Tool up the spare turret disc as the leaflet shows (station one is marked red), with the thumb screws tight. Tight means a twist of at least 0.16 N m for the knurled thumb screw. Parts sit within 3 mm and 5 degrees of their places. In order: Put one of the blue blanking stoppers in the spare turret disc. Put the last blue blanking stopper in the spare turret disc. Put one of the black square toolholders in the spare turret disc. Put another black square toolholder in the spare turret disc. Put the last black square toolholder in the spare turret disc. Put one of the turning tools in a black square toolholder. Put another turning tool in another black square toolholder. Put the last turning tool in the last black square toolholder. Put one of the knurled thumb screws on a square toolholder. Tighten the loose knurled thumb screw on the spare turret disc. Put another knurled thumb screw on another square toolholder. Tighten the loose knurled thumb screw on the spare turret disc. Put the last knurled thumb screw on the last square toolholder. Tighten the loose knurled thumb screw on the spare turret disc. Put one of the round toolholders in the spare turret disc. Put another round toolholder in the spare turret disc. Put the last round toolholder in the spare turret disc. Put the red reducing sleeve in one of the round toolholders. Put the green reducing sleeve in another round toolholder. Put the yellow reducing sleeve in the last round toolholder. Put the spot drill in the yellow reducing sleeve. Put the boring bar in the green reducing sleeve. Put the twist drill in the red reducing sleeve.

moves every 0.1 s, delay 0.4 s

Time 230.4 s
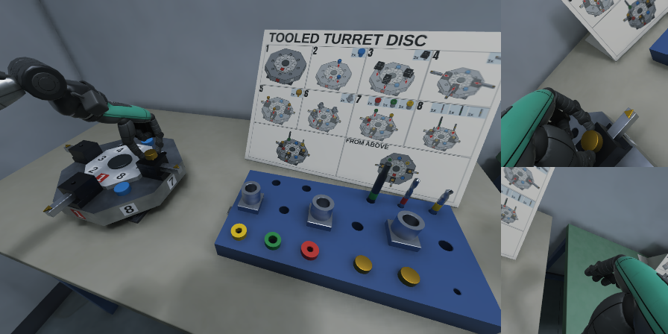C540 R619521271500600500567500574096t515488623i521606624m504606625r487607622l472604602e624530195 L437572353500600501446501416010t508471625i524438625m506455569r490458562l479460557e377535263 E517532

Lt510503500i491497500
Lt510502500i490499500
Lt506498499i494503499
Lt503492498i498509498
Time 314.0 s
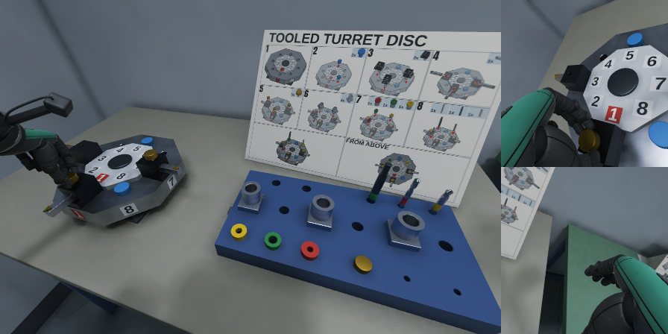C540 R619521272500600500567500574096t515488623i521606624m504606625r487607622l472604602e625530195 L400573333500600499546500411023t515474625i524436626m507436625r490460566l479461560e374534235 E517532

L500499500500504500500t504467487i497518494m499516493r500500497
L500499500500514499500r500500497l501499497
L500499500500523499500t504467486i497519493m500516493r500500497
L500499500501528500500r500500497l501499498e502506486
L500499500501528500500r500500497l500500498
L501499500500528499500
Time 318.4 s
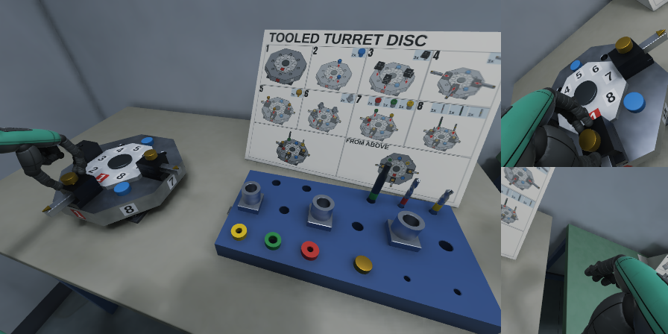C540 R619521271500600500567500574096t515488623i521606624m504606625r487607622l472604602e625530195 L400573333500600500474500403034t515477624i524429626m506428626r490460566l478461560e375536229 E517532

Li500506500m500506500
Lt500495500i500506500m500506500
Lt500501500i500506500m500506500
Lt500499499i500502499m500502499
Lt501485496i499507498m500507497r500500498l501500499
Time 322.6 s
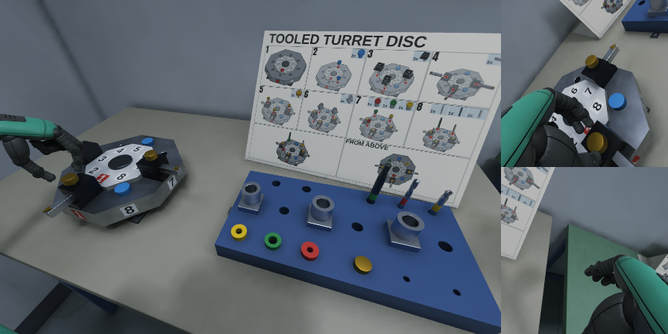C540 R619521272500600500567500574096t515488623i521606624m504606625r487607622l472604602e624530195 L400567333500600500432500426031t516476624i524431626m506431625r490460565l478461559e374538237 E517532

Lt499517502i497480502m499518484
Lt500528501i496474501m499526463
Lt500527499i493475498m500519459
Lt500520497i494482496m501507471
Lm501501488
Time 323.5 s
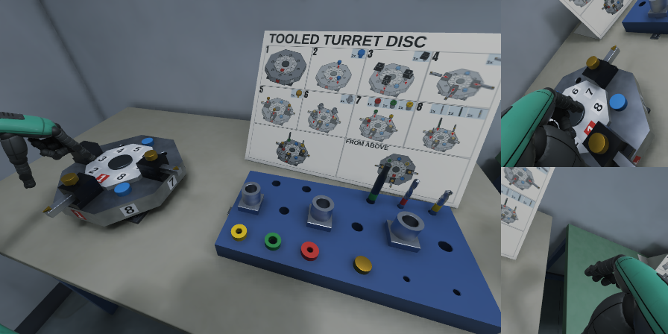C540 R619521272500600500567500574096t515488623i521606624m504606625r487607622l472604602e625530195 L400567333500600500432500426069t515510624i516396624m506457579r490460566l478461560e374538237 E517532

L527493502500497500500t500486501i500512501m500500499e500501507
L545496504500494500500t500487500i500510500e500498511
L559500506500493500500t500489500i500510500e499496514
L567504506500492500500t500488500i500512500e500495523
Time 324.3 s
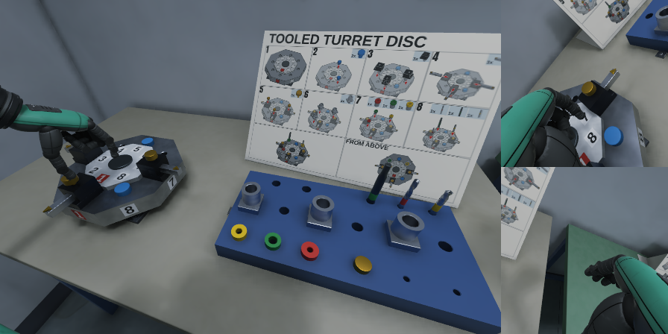C540 R619521272500600500567500574096t515488623i521606624m504606625r487607622l472604602e624531195 L423566336499600499440499420041t515492624i515415626m506456574r490460566l478461560e374537244 E517532

L570504499500491499500t500499500i500502500
L570504495500491500500t501491499i501512498m500500499r500500499l501500499
L570504490501491500500t500499500i500501500r500500499
L569504485501490500500t499500500i500499500m500500501r500501500l501500500
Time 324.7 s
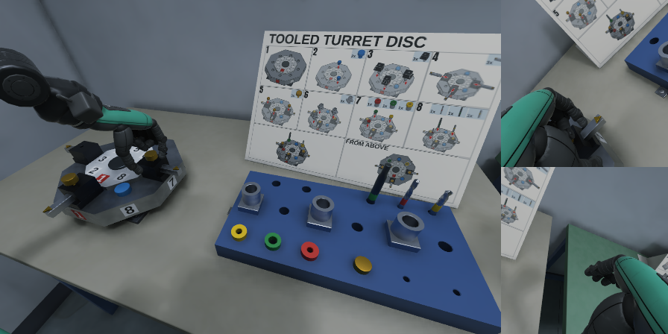C540 R619521272500600500567500574096t515488623i521606624m504606625r487607622l472604602e625530195 L452568338500600500450499414028t515483624i515424626m506456574r490460566l478461560e377536263 E517532

L567504480500490499500t499503500m500500501r500500501l500500501e548498557
L565504474500490499500e556495553
L563504469501491500500e563493548
L561504465501491500500e570495542
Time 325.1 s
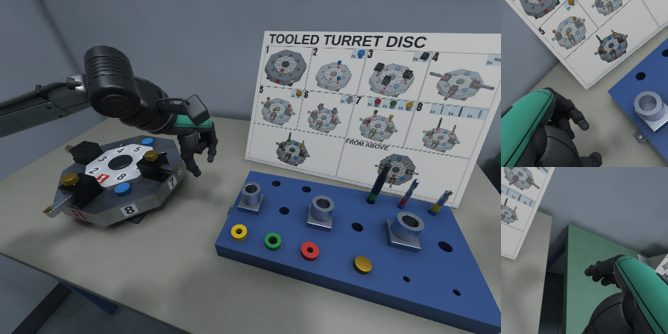C540 R619521272500600500567500574096t515488623i521606624m504606625r487607622l472604602e625530195 L480570334499600500461499408024t515480624i516427625m506456574r490460565l479461559e390536287 E517532

L559504462500491500500e575495534
L558504458500491499500e579492525
L557504456500491499500e579478515
L556504456500491500500e580462503
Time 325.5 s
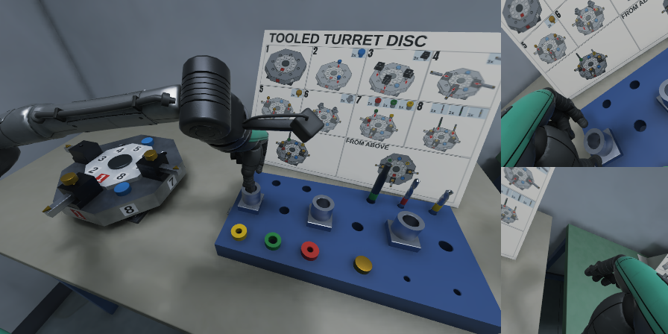C540 R619521272500600500567500574096t515488623i521606624m504606625r487607622l472604602e624530195 L506572323500600500473500404025t515481624i515426625m506456574r490460566l479461560e415533307 E517532

L553507458500491500500e578453490
L548514462500492500500e570469485
L539522469500494500500e558494486
L523528481e535509493
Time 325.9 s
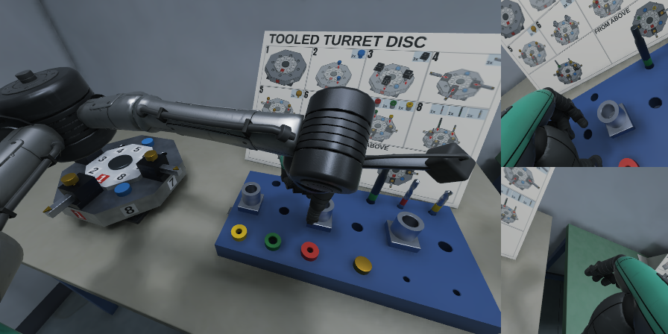C540 R619521272500600500567500574096t515488623i521606624m504606625r487607622l472604602e625530195 L529574306500600500486500401025t515481624i515426625m506456574r490460566l479461560e447525314 E517532

L510525492500499499500
L501516499
L499505500
hold
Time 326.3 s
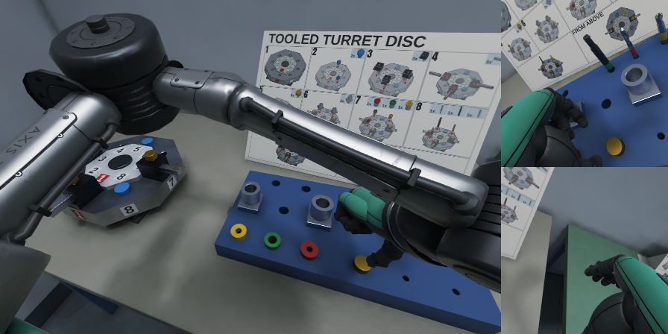C540 R619521272500600500567500574096t515488623i521606624m504606625r487607622l472604602e624530195 L545582293499600500495500400025t515481624i515426625m506456574r490460566l479461560e470519309 E517532

hold
L501508501
L501516503499499500500
L500520503
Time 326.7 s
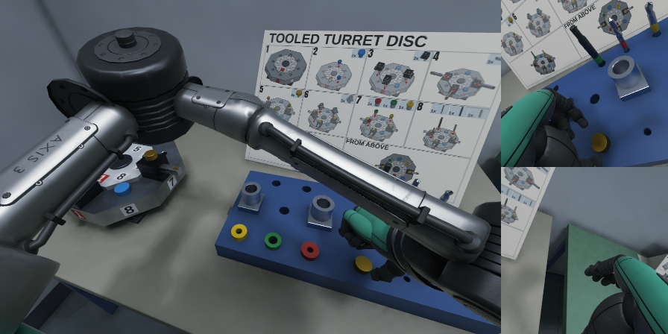C540 R619521272500600500567500574096t515488623i521606624m504606625r487607622l472604602e625530195 L545586293500600500495500400025t515481624i515426625m506456574r490460566l479461560e472521309 E517532

L500518501
L500511499
hold
L500500500
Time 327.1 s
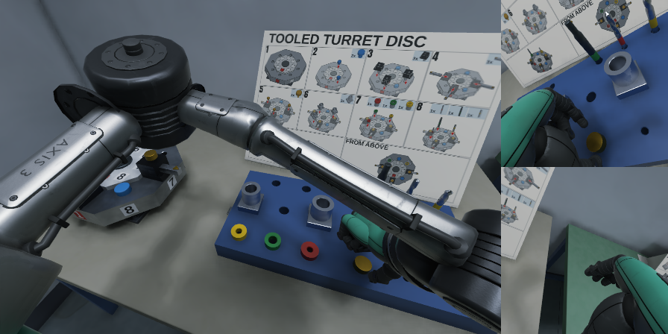C540 R619521272500600500567500574096t515488623i521606624m504606625r487607622l472604602e624530195 L546591294500600499496499400025t515481624i515426625m506456574r490460566l479461560e472524309 E517532

hold
hold
Lt500495500i499504500
hold
Li500505500
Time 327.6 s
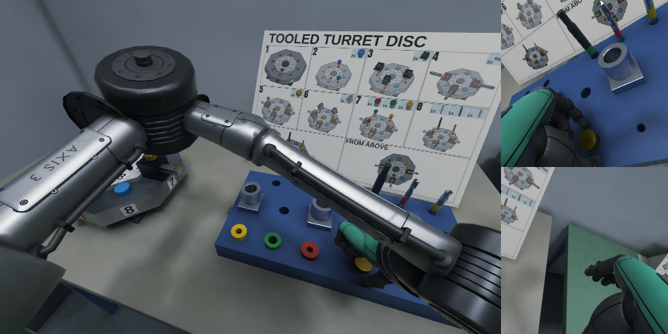C540 R619521272500600500567500574096t515488623i521606624m504606625r487607622l472604602e624530195 L546594294500600499496499400025t515481624i515426625m506456574r490460566l479461560e473525309 E517532

Lt500496500i500505500
Li500505500
Lt500497500i500505500
Lt500497500i500506500
Lt500496500i500506500
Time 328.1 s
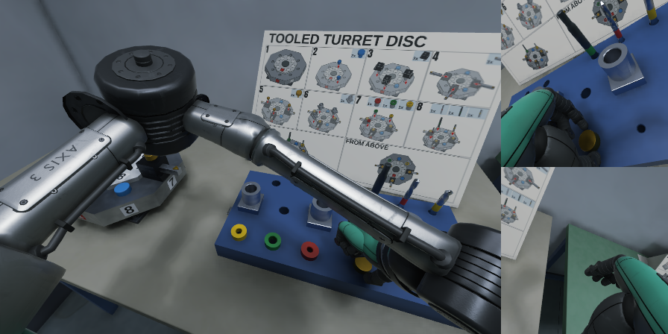C540 R619521272500600500567500574096t515488623i521606624m504606625r487607622l472604602e624530195 L546594294500600499496499400018t515476624i515430625m506457574r490460566l479461560e473525309 E517532

Lt500501500i500503499
Lt500494499i501508498m500500499r500500499l500500499
Lt501487497i502514496m500500497r500500497l501500497
Lt502482495i503517495
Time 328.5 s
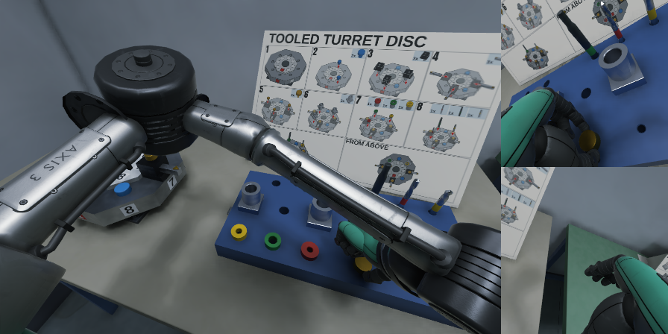C540 R619521272500600500567500574096t515488623i521606624m504606625r487607622l472604602e624530195 L546593294500600500496500400013t515473624i515434626m506457574r490460566l479461560e473525309 E517532

L499496500m500500497r500500497l501499497
L499488500t502482495i503518495m500500497r500500497l501500497
L500478500i502518494m500500497r500500497
L500471500m500500497r500500497l500500498e496484498
L496467501
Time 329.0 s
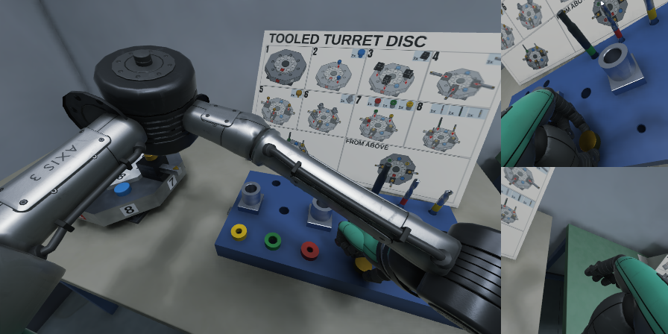C540 R619521272500600500567500574096t515488623i521606624m504606625r487607622l472604602e624530195 L546594294500600499496499400012t515472624i515436625m506456572r490460563l479461557e473525309 E517532

L489464505m500500497r500499497l500500498
L474470512500497500500e470482504
L456479521500491500500m500500497l500499498e455476503
L443488527500488500500e445483503
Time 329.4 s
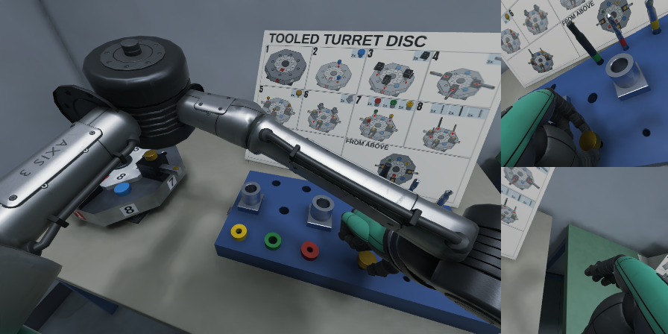C540 R619521272500600500567500574096t515488623i521606624m504606625r487607622l472604602e624530195 L545585294500600499496499400012t515473624i515436626m506456568r490460560l479461554e470520309 E517532

L438491529500487500500t501482495m500499498r499499499e439490501
L437492530500488501500e436489495
L437491530500488501500m500499498l500499499e435488488
L437491529500488501500r500499499e434497485
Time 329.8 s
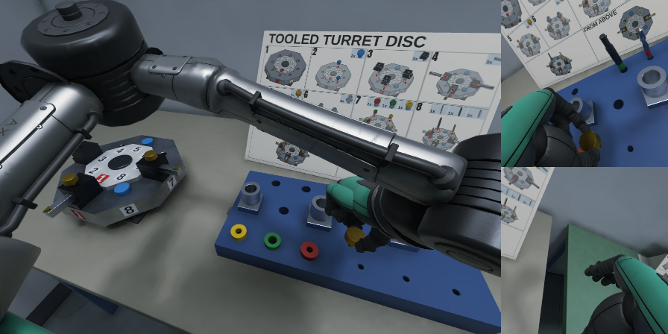C540 R619521272500600500567500574096t515488623i521606624m504606625r487607622l472604602e624531195 L533574300501600500503500400012t515473624i515436626m507456565r491459558l479460552e454512310 E517532

L437492529500488501500e436509483
L437492530500488501500e437512478
L437492530500488501500e440516474
L437491529500488501500e445517470
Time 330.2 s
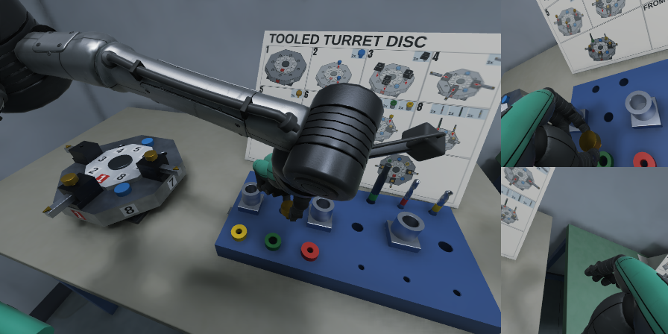C540 R619521272500600500567500574096t515488623i521606624m504606625r487607622l472604602e624531195 L508571311501600500520499402012t515473624i515436626m507455563r490458557l478459551e428509306 E517532

L437492529500488501500
L436492530500488501500
L436492530500488501500
L437491530500488501500
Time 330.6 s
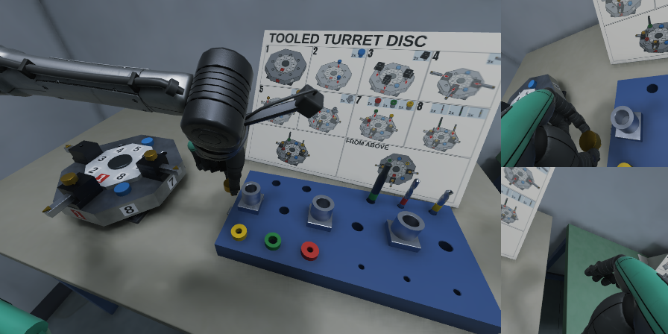C540 R619521272500600500567500574096t515488623i521606624m504606625r487607622l472604602e624530195 L483567323501600499535499406012t515473624i515436626m507455562r490458556l478459551e403516296 E517532

L437491530501488501500
L436491530501488501500
L436492530500488501500
L436492530500488501500
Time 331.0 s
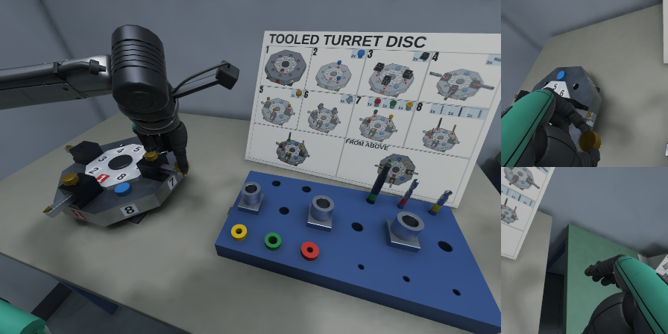C540 R619521272500600500567500574096t515488623i521606624m504606625r487607622l472604602e625530195 L457564335501600499550498413012t515473624i515436626m507455562r490458556l478459551e388525283 E517532

L437492530501489501500
L436492530501489501500
L436492530500488501500
L436491530500488501500
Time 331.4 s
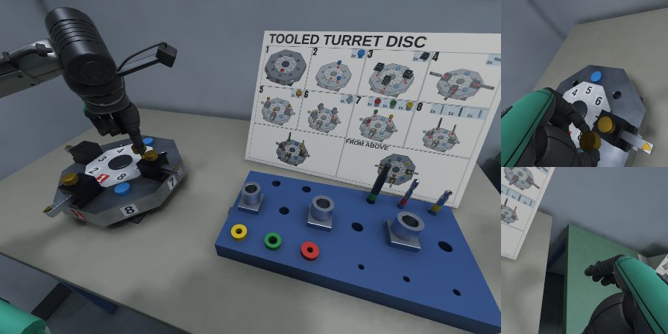C540 R619521272500600500567500574096t515488623i521606624m504606625r487607622l472604602e625530195 L432561347501600499563498423012t515473624i515436626m507455562r490458556l478459551e382532275 E517532

L437491530501488501500
L441498528501489501500
L448511524501490502500
L463521518501493502500
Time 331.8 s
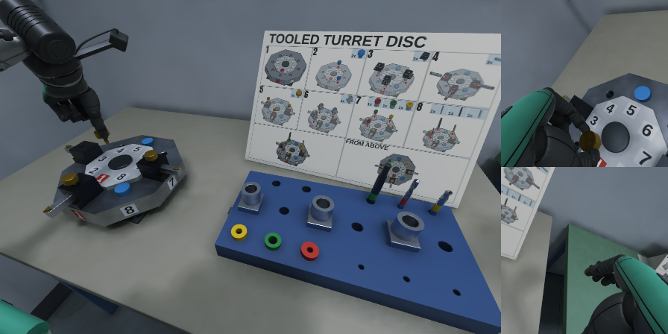C540 R619521272500600500567500574096t515488623i521606624m504606625r487607622l472604602e625530195 L407558358501600499575498434012t515473624i515436626m507455562r490458556l478459551e381533273 E517532

L480527510501496501500
L493523503
L499512500
hold
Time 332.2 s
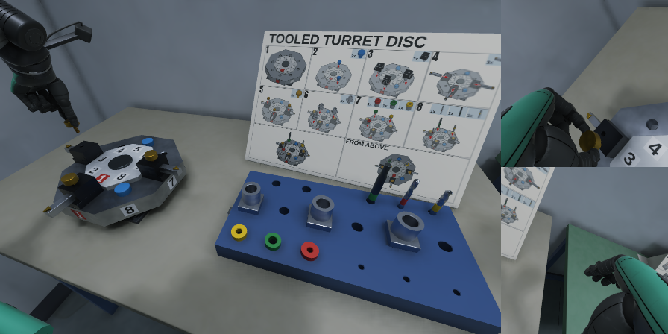C540 R619521272500600500567500574096t515488623i521606624m504606625r487607622l472604602e625530195 L384559369501600499584499445012t515473624i515436626m507455562r490458556l478459551e382532276 E517532

hold
L500500500
hold
hold
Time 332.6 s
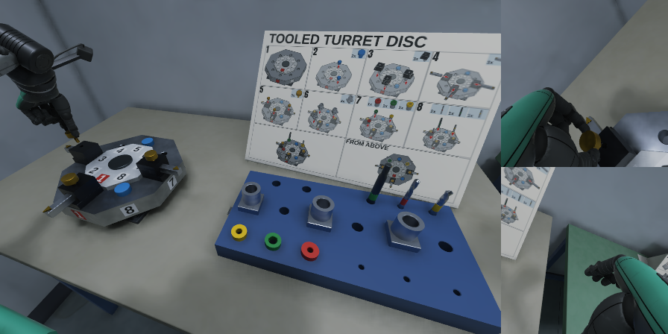C540 R619521272500600500567500574096t515488623i521606624m504606625r487607622l472604602e625530195 L381566370501600500585499447012t515473624i515436626m507455562r490458556l478459551e382533275 E517532

L499500500
L499503501
L499505501
L499506501
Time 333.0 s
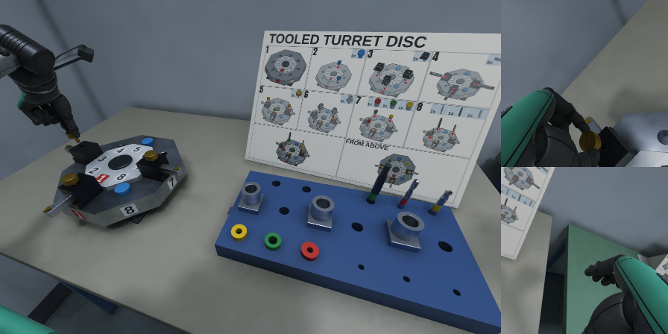C540 R619521272500600500567500574096t515488623i521606624m504606625r487607622l472604602e625530195 L381567370500600500585500447012t515473624i515436626m507455562r490458556l478459551e382534275 E517532

L499505500
L500505500
L500505500
L500505500
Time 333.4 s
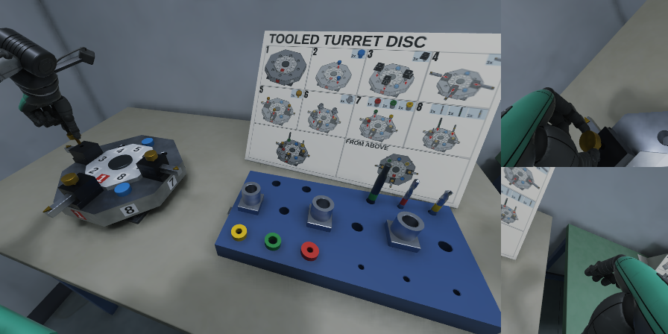C540 R619521272500600500567500574096t515488623i521606624m504606625r487607622l472604602e625530195 L381568371500600500585500447012t515473624i515436626m507455562r490458556l478459551e382534275 E517532

L500505499
L499507500
L499507500
L499506500i502516495r500499499l500499500
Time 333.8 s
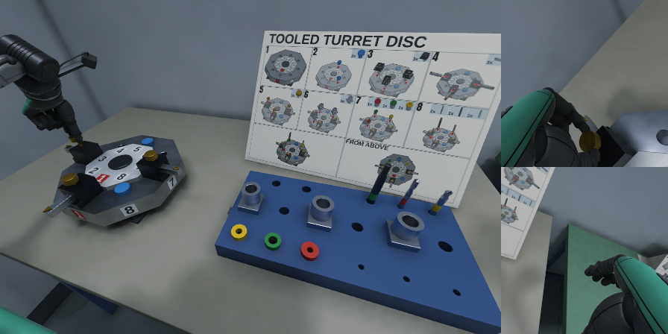C540 R619521272500600500567500574096t515488623i521606624m504606625r487607622l472604602e624530195 L381570371500600500585500447012t515473624i515436625m507455562r490458556l478459551e382534275 E517532

L499499500
hold
hold
hold
